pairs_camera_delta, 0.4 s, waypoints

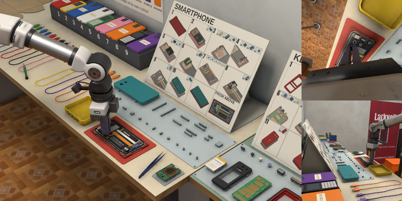R -136 88 1536, 5 82 58, 20 -57 79, 7. Camera 949, -5 -83 -56

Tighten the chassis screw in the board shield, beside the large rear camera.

position x=+0 y=+2 z=+2 rotation rx=-0.4 ry=-2.7 rz=-2.0 grip=-3
